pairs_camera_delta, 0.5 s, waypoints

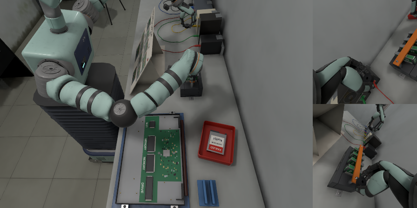R 166 -121 818, 9 57 81, 43 -76 49, 20, tips 12 22 104, 20 55 105, 5 55 105. L 163 -417 953, 9 57 81, -97 -12 19, 21, tips 13 -21 104, 20 -54 106, 6 -55 105. Base. Camera 743, -9 -58 -81

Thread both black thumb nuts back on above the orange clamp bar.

R: position x=+2 y=-15 z=+14 rotation rx=-2.8 ry=-17.2 rz=-24.7 grip=-15 thumb thumb_x=+1 thumb_y=+11 thumb_z=-3 index index_x=-1 index_y=-7 index_z=-2 middle middle_x=+0 middle_y=-3 middle_z=-1 | L: position x=+2 y=+49 z=-54 rotation rx=-3.6 ry=-20.0 rz=-28.5 grip=-15 thumb thumb_x=+1 thumb_y=-11 thumb_z=-3 index index_x=-1 index_y=+7 index_z=-2 middle middle_x=+0 middle_y=+4 middle_z=-2 | base forward=+0 left=+0 turn_left=+0.0
